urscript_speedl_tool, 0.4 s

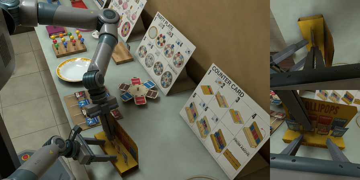R -124 1041 832, 68 59 43, 54 0 -84, 86. L -110 1011 878, 24 89 -38, 84 0 54, 5. Base. Camera 1091, -1 65 76, 100 1 0

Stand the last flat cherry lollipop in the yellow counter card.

speedl(in_tool([0.000, 0.000, 0.000, 0.00, 0.00, 0.00]), a=5) # right
rq_move(84) # right
speedl(in_tool([0.004, 0.001, 0.007, -0.01, 0.00, -0.02]), a=5) # left
rq_move(220) # left
set_base([0.000, 0.000, 0.000])
